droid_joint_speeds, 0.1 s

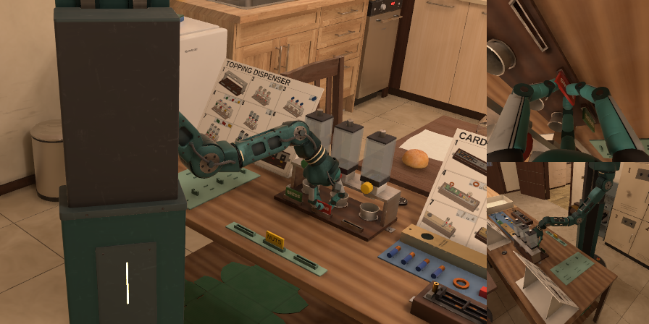R joints 76 33 68 -24 -61 -133, 189 -567 43, 12 -17 -98, 44 89 -10, 15, tips 0 -21 152, 5 3 149, -18 10 154. Torso joints 637. Base. Camera -1192 82 883, 86 -26 -43, -26 -96 6

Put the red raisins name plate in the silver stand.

[0.00, 0.01, -0.01, 0.00, 0.01, 0.00, 1.00, 0.000, 0.000, 0.000, 0.000, 0.000, 0.000, 0.000, 0.000, 0.000, 0.000, 0.000, 0.000, 0.00]
